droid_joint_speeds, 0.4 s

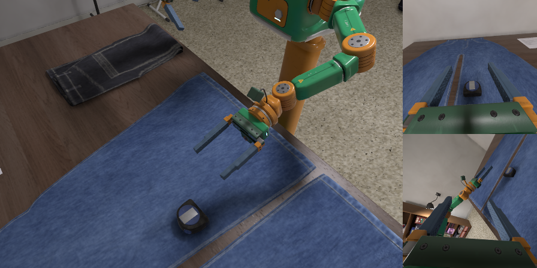R joints 72 31 -35 80 -66 70 26, 451 0 1105, 16 96 -22, 37 -27 -89, 80. L joints 93 59 -111 77 4 -20 -82, 614 338 956, 96 6 -27, 7 -100 0, 80. Torso joints 722. Camera 859 661 1520, -36 -54 -76, -82 57 -2

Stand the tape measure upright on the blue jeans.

[-0.10, 0.01, 0.04, 0.06, -0.03, -0.01, -0.03, 0.00, -0.14, 0.01, 0.12, -0.01, -0.13, -0.01, 0.07, 0.00, -0.071]
